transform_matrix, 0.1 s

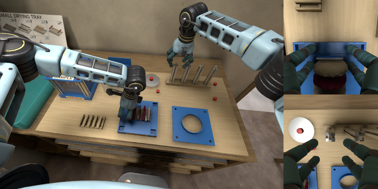R 634 -102 1050, 14 0 -99, 1 -100 0, 43, tips 19 -30 131, 19 30 131, -19 30 131, -19 -30 131. L 406 120 942, 0 25 -97, 100 0 1, 54, tips 19 36 131, 19 -34 131, -19 -40 131, -19 40 131. Base. Head 7 54. Camera 128 9 1462, 58 7 -81, 13 -99 0
right matrix: 0.990 0.010 0.137 0.634 0.010 -1.000 -0.001 -0.102 0.137 0.002 -0.991 1.050; gripper: 0.043; thumb: 0.019 -0.030 0.131; index: 0.019 0.030 0.131; middle: -0.019 0.030 0.131; ring: -0.019 -0.030 0.131
left matrix: -0.003 1.000 0.005 0.406 0.968 0.001 0.252 0.120 0.252 0.005 -0.968 0.942; gripper: 0.054; thumb: 0.019 0.036 0.131; index: 0.019 -0.034 0.131; middle: -0.019 -0.040 0.131; ring: -0.019 0.040 0.131
base: 0.000 0.000 0.000
head: 0.126 0.942

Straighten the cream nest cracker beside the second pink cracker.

right matrix: 0.990 0.010 0.138 0.634 0.010 -1.000 -0.002 -0.102 0.138 0.003 -0.990 1.050; gripper: 0.044; thumb: 0.019 -0.031 0.131
left matrix: -0.003 1.000 0.005 0.405 0.968 0.002 0.252 0.121 0.252 0.005 -0.968 0.945; gripper: 0.061; thumb: 0.019 0.039 0.131; index: 0.019 -0.039 0.131; middle: -0.019 -0.038 0.131; ring: -0.019 0.039 0.131
